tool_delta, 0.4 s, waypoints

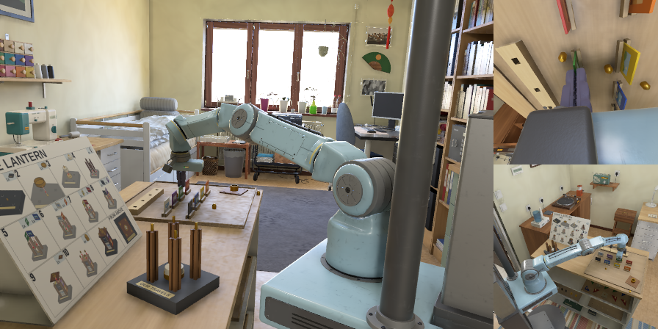R -216 350 1375, 1 99 14, 99 0 -11, 2. Base. Camera 413, 1 19 98, 100 -4 0

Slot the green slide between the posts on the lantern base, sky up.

R497502445500500502498 B500500500
